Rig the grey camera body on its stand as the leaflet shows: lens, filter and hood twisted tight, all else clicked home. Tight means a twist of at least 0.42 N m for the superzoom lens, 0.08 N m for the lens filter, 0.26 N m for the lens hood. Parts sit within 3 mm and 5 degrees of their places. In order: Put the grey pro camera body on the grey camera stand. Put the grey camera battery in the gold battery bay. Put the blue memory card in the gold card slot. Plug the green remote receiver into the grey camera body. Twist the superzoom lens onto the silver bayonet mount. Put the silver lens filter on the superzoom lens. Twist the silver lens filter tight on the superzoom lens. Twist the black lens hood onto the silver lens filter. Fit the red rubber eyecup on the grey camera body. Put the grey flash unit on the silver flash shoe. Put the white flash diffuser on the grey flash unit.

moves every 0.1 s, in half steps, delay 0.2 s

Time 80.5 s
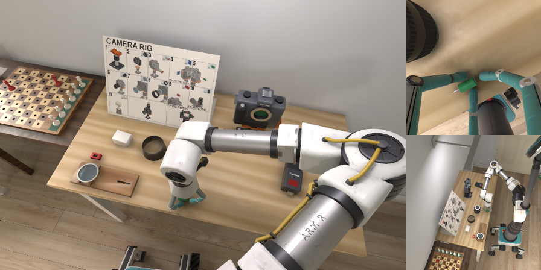C559 R490692300500600501529501404020t500483700i514508699m486509699e572588285

Rt500505500i497498500m503498500
Rt500501499i497498500m499500500
Ri497498500m499500500
Ri497498500
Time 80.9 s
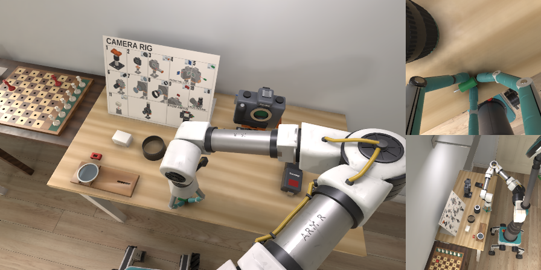C559 R490692300500600501529501404015t500485700i510506699m488508700e572588285

Rt500499500i497498500
Ri496498500
hold
Rt500502499i498499499m502499499
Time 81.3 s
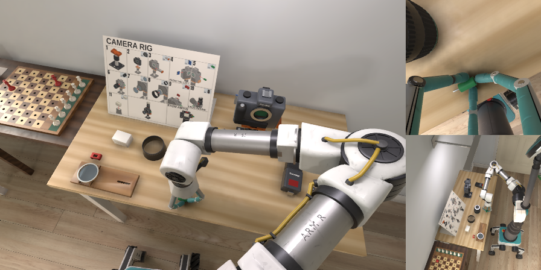C559 R490692300500600500529500404013t500484699i507504699m487507699e572589285

Rt500507498i494497497m508496497
Rt500511496i489494495m513493495
R497496499t500510497i488493495
R499478498m512492496
R499460498
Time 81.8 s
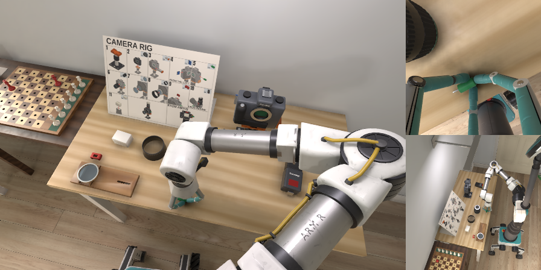C559 R490692300500600500529500404009t500486698i506503698m489507698e572589285

R497454499t500505499i494497498m508495498
R498462497
hold
Rm507494497
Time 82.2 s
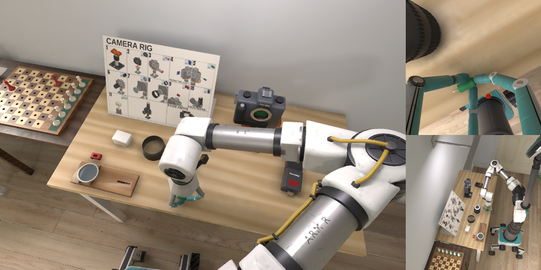C559 R490686300500600500529500404010t500486699i506503698m489507699e573586283

hold
hold
R547472505503500501500e547494433
R595448513507500500500e580494375
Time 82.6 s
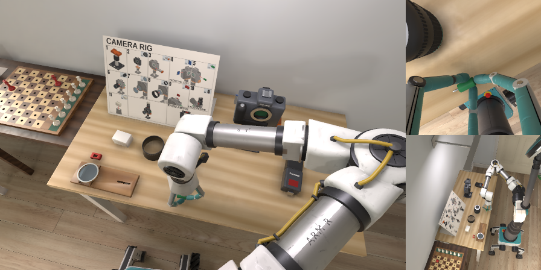C559 R491685300500600500529500404010t500486699i506503698m488506699e573585283

R634428524512500499500e596502330
R641428528512500497500
R640426541514500496500t500507498i492496497m509493496
R636430546516498494500t500508497i491495496m511492495
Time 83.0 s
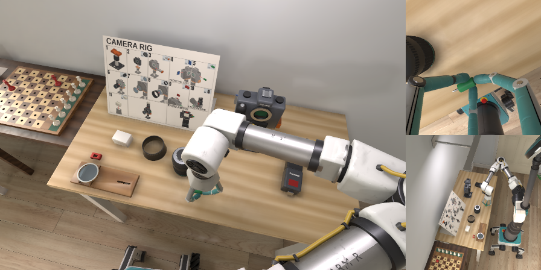C559 R510675304500600506529505404010t500486699i506503698m488506699e586585259

R635430554516498494500t500509497i490494496m512492495
R633432558517498493500
R631432564519500492500
R629434568520500494500
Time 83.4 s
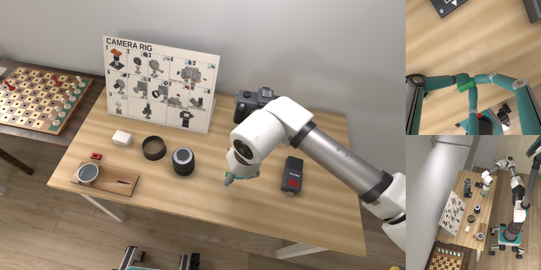C559 R534663313502599515530513406009t500486698i506503698m489506699e593592238

R626434574522500493500
R624438581523498494500t500507498i492496497m509492496
R619440589524498493500t500508497i491495496m511492495
R614442595526498492500t500509497i490495496m512491495e498494497
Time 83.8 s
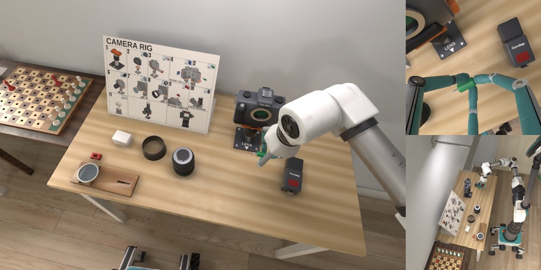C559 R559651328505596528531525408010t500486698i506503698m488506699e594595229

R605448603528500491500e496486512
R591452608528500491500e494480521
R547468589522500493500
R504480560514500496500
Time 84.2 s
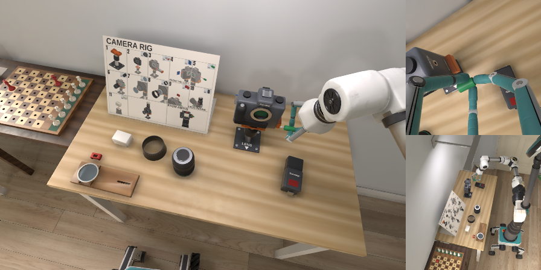C559 R576643345508591540533536413009t500486698i506503698m489506699e594593231

R481490529508500497500
Rt500506498i495497498m508493496
R491496501
hold
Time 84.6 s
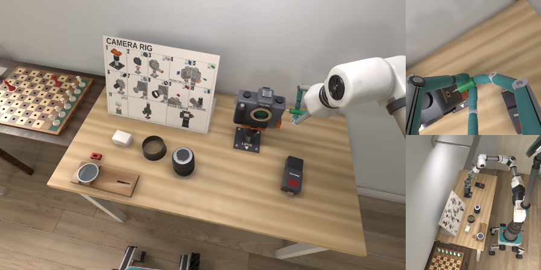C559 R577641353510588546534540415009t500486698i506503698m488506699e593591235

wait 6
R495496496
R492496496
R489496498
R487496499
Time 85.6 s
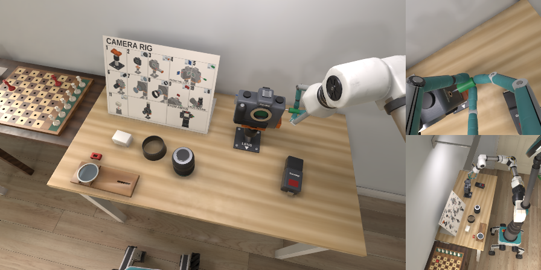C559 R576641353510588546534541415010t500486698i506503698m488506698e593591235

R486498500
R486498500
R488496501
R493496500
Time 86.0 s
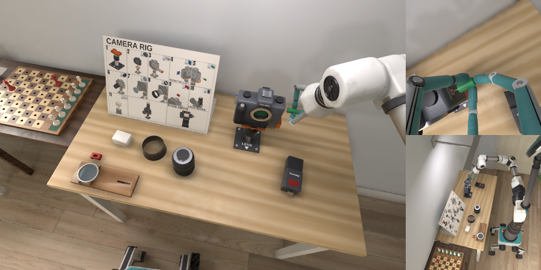C559 R575641353510588546534541415010t500486698i506503698m488506698e593590236

hold
hold
R486496500t500508498i493496498m510492496
R477496501t499512496i487492494m515488493
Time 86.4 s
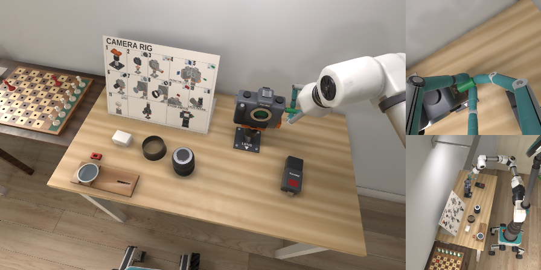C559 R574641353510588546534541415010t500486698i506503698m488506698e593590236

R472496502i486492494m516488493
R478496503t499512496
R481496501t499513496i485491493m516487492
Rt499515495i481489491m518485491
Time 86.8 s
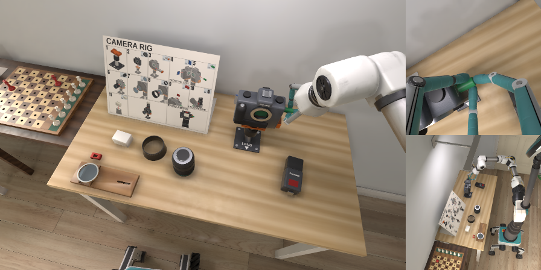C559 R572641354510588546533540415009t500486698i506503699m489506698e593589237

Rt499517494i478487489m520483489
Ri477487488m521482488
hold
R487494499t500513495i482490491m515486492
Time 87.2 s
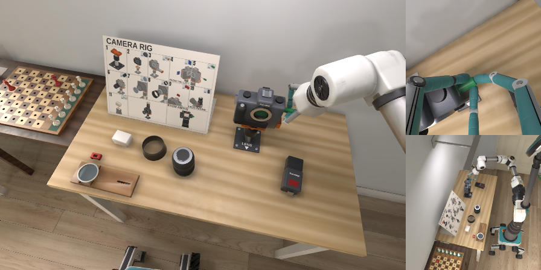C559 R572641354510588546533541415009t500487698i507503699m490507698e592589238

R493494497t500504499i494496498m505495498
R499494496t500499500i501500500m499500500
Rt500498500i501500500m499500500
R499496496t500498500i501501500m499500500
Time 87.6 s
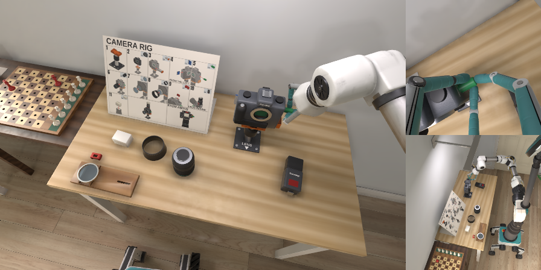C559 R572641354510588546533540415012t500485698i508504699m489508699e592589238

Rt500498500i502501500m498501500
R499494496t500494500i506503500m495502500
R498476487t500491501i511506500m492504501
R494458477t500494501i509506500m494503501
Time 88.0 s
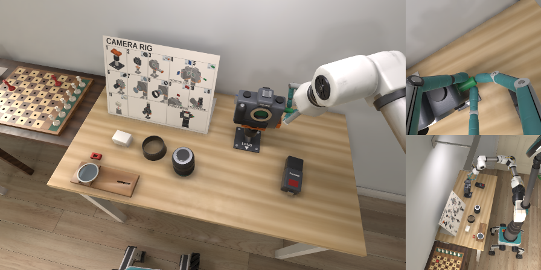C559 R572641354510588546534541415018t500482698i511506699m487509699e593590237

R493452476t500499500
R493460478t500501500
R496478486m499500500
Ri501500500
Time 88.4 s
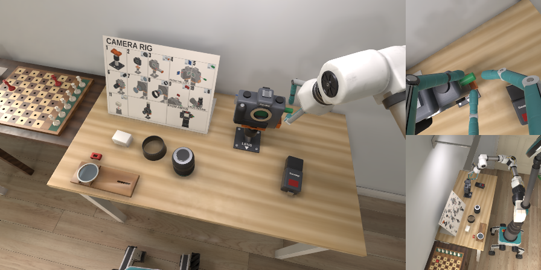C559 R571634350510588546534541415033t500477699i520511699m481512700e593590235

hold
hold
R461478463497510507500t500497500i503502500m497501500
R424460426494518513500t500491500i507504500m492504500
R390452400493526519500t500486500i511507500m488507500
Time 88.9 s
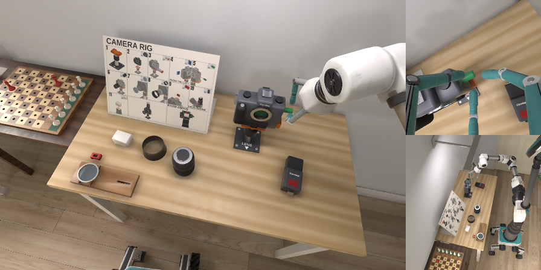C559 R570633349509589545532541414035t500476699i521512699m480512700e593590235

R376462397491532523500t500484500i514508500m486508500e499490488
R367486408489534527500t500484500i515509500m485509500e497482502
R360504420487536530500t500483500i515509500m485509500e496480512
R356526432488536532500t500487500i512507500m488507500e494482523
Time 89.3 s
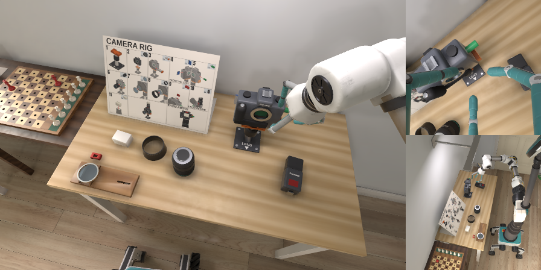C559 R550626332506591541511540409072t500457699i537521699m464521700e593588233

R354542446488534532500t500492500e494480531
R355560459488532532500
R357572470488530532500
R362584481489528531500
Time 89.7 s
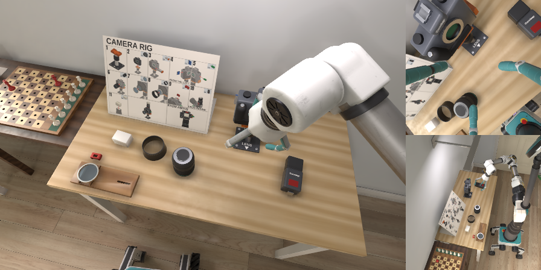C559 R528632323498593536488535407098t500444699i548528700m452528700e591583239

R369594491491526530500
R382604507491524530500e478502575
R395610519493522529500e476510576
R426596525494516521500e480516564
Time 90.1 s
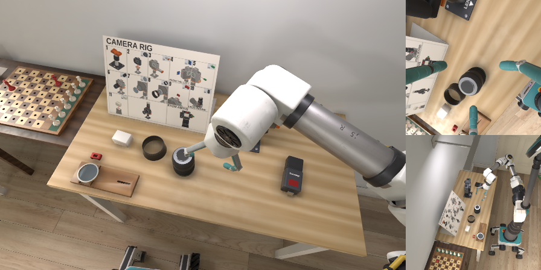C559 R504647320487594531467526409099t500444699i548528699m452528700e587580253

R453576524497510514500e487518542
R478544514e497514517
Re499510503
hold
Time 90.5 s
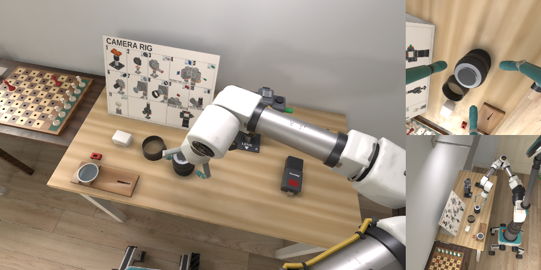C559 R491663324479593529456518412099t500444699i548528699m452528700e584581263

hold
hold
R493520507
R487542513
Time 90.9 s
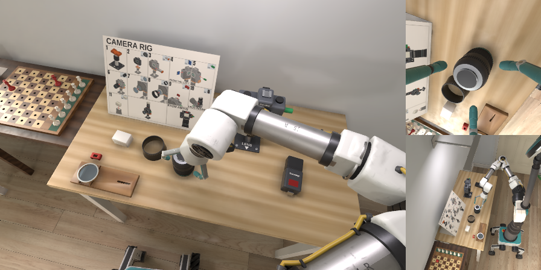C559 R491664325479593530456518412099t500444699i548528699m452528700e584582263

R483562518
R482562519501500497500
R484552516
R488536511
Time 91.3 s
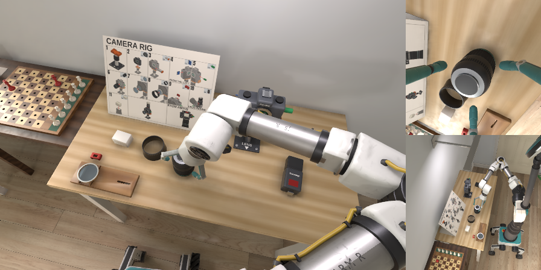C559 R489673328479593530456518412099t500444699i548528699m452528700e581584269

R493520504
hold
hold
hold
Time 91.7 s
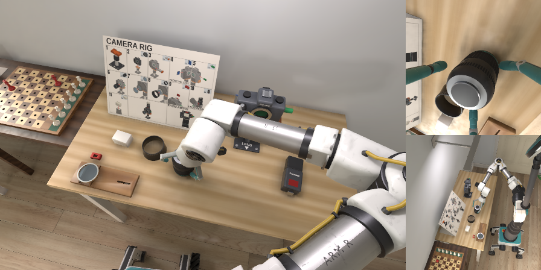C559 R488678329480593530456518412099t500444699i548528699m452528700e580586272

Rt500503500i498499500m502499500
Rt500509500i493496500m507496500
Rt500512500i490494500m510494500
R497498499t500512500i490494500m510494500
Rt500512500i490494500m510494500
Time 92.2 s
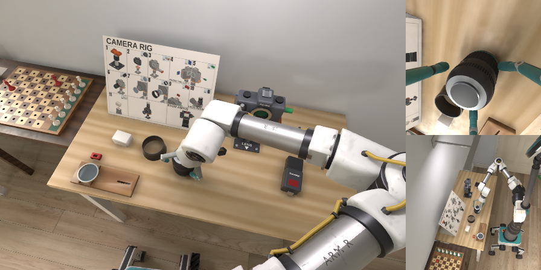C559 R488678329480593530456518412080t500454699i540523699m460523700e580586272

Rt500501500i498499500m501499500
Rt500515497i479487496m519489496
Rt500531492i460476488m538478488
R497494499t500543487i447469479m551470479
R498476497
R496458498t500540488i448468479e506486484
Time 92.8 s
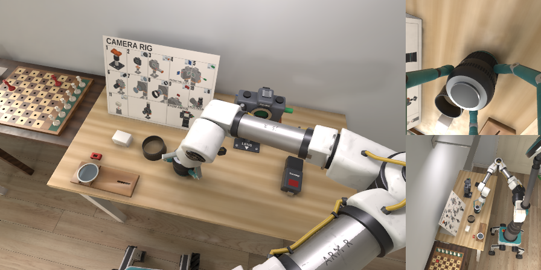C559 R488678329480593529456518412072t500459699i537522699m464521699e580586273

R497452499m549468479e508482483
R498454497t500538489i448467479
R498474497
hold
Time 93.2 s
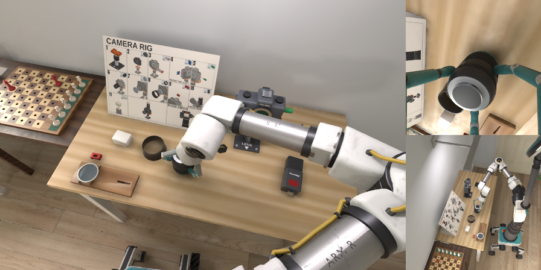C559 R488672329480593530456518412071t500460698i537523699m465523699e580583271

R498490497
hold
hold
hold
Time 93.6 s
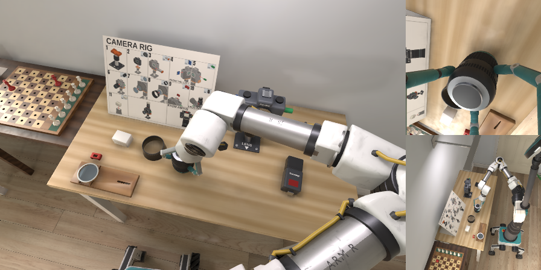C559 R488671329480593530456518412071t500460698i537523699m465523699e580582271

hold
R519466492494520509500
R539438486485542517500
R557426481479558526500
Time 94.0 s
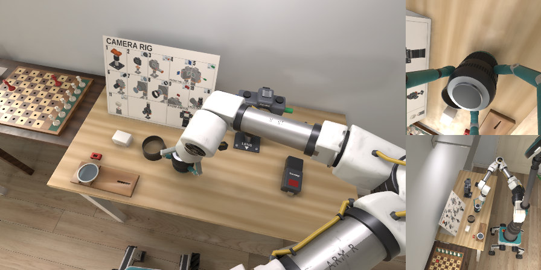C559 R488670329479593529454517413071t500460698i537523699m465523699e581583270

R560436479474562529500
R560454479472562530500
R559462480471560532500
R559472480469558533500
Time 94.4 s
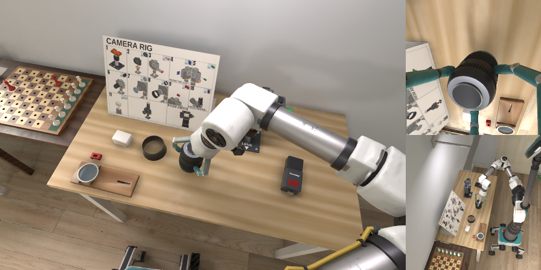C559 R500659325472593524422493438071t500460698i537523699m465522699e588586255

R560480482467554534500m548467480
R560490482464552536500
R558496483462550537500
R558502483459548537500
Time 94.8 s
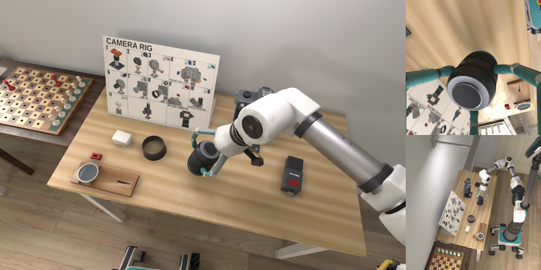C559 R508656322462591518411469466071t500459698i537522699m465521699e592593241

R558508483458546538500
R557514484455544537500
R557520484452540539500
R555526485449538539500t500541489i450469479m550470479
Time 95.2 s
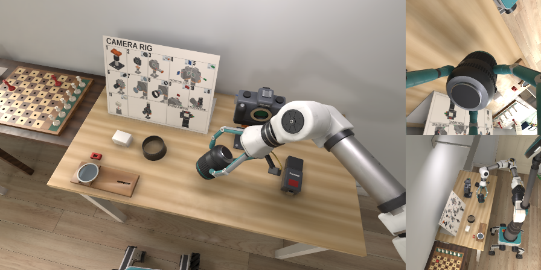C559 R518658319445583509417445502071t500458698i536522699m464520699e594599231

R555532485448534537500
R555536485445530537500
R553542486445526537500
R552550487442522536500
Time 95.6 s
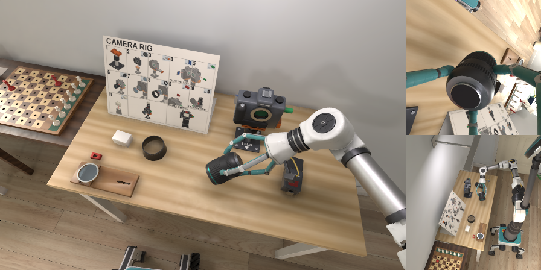C559 R527663315426567496438434541070t500458698i536522699m464520699e594602229

R550556486441520537500
R549566487438516537500
R546574486441512534500
R534572489454508525500e483546576
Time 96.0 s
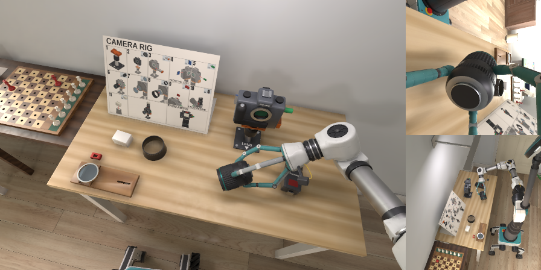C559 R535671313413548487456440567070t500458698i536522699m464520699e593605237

R519560492471504517500i452468480m551471480e484548559
R506536494
hold
hold
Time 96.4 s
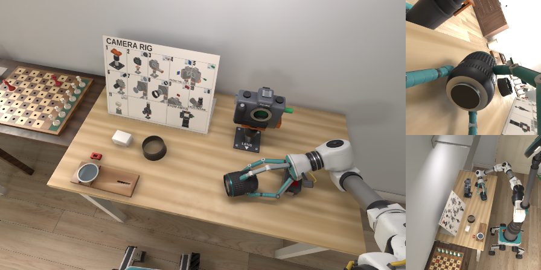C559 R539682311407532481466452581070t500458698i536522699m464520699e591612247

hold
R497506499
R496518501
R496518501t500540489i452467479m551471479
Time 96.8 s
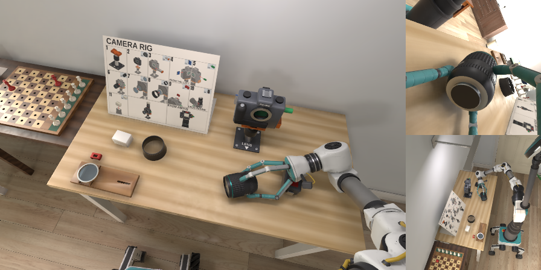C559 R539683311408533481466452581070t500459698i536522699m464520699e591612247

R494508499498500501500
hold
hold
Ri449468479m548470480
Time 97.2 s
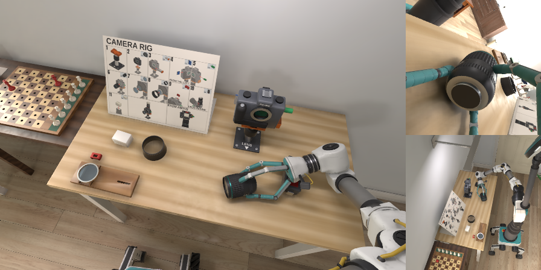C559 R539685311407532480466452581070t500459698i538521699m466521699e590614249

Rt500531493i460475487m537477488
Rt500510499i486491498m513492498
R496496498t500499500i501500500m499500500
Rt500499500i501500500m499500500
Rt500498500i500501500m498500500
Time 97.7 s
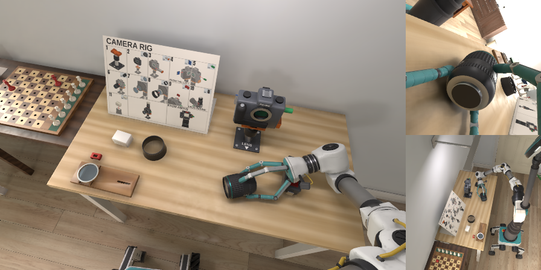C559 R539685311407532480466452581073t500457698i540522699m465522699e590614249

Rt500498500i501501500m498501500
R502494499t500495500i504503500m494503500
R524488503t500489501i509506500m489505500
R547480509t500489501m490505500
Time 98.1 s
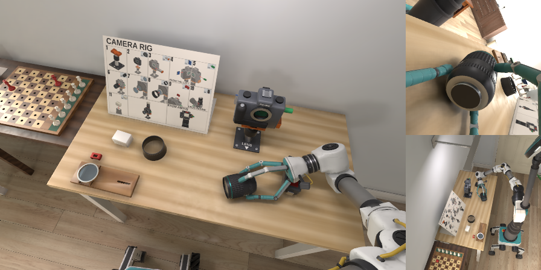C559 R539685311407532480466452581080t500453698i541523699m461524699e590614249

R551478512t500494501
R539482508i501501500
R521488503
Rm499500501
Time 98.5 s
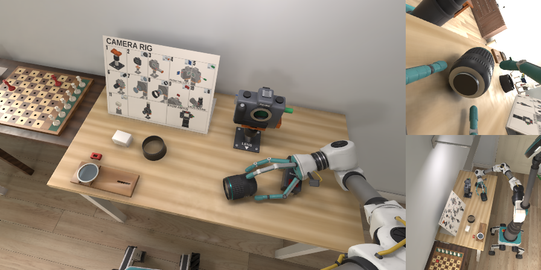C559 R547682313407532481466452581100t500444699i549528699m452528699e590614251

hold
hold
hold
R495448503516498484500
R492402510529496468500
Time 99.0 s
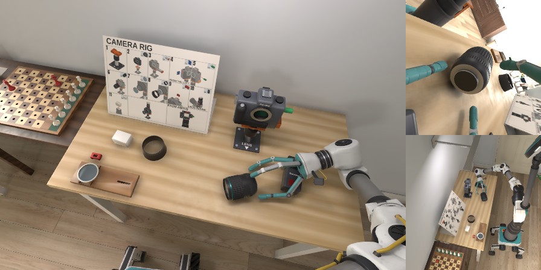C559 R548682313407532480466452581100t500444699i549528699m451529700e590614251

R488374515542496455500
R486386514543494452500
R488416515536494460500
R492442513525494469500
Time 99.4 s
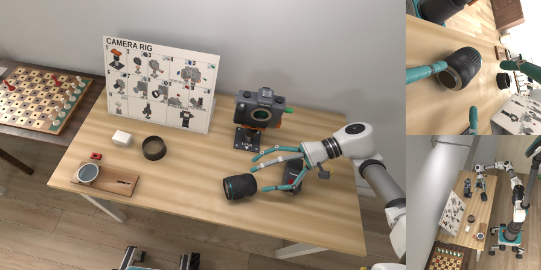C559 R547665317419558488451445568100t500444699i549528699m451529700e593605238

R494468506
R497484502
R499494498502500499500
R499496498
